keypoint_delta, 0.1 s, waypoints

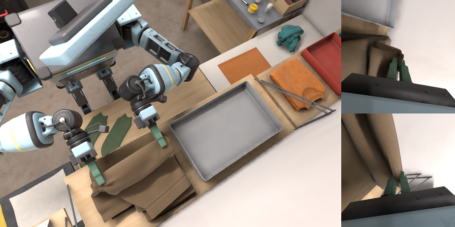R -138 731 51, 52 23 -82, 13 -97 -19, 12. L 47 727 169, 51 23 -83, 13 -97 -19, 8. Base. Camera 1988, 10 93 35, 99 -10 0

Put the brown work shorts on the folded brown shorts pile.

R498502504501496499499504501 L498503504499502501501494499 B500500500
